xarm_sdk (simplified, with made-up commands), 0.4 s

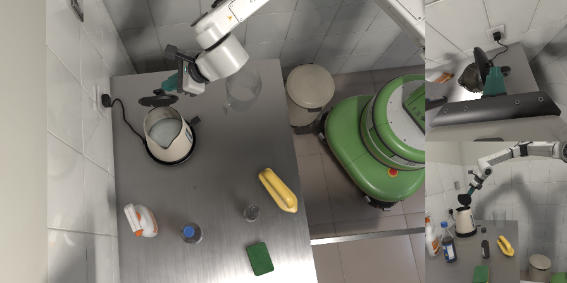R 834 -414 284, 56 -36 -75, -54 -84 0, 0. Camera 941 -1 1249, -12 -23 -97, -85 53 -1
arm.set_servo_cartesian([834.4, -413.8, 283.8, -179.8, -41.7, -32.8])
arm.set_gripper_position(0)

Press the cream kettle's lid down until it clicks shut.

arm.set_servo_cartesian([852.7, -372.2, 275.1, -179.8, -41.8, -32.8])
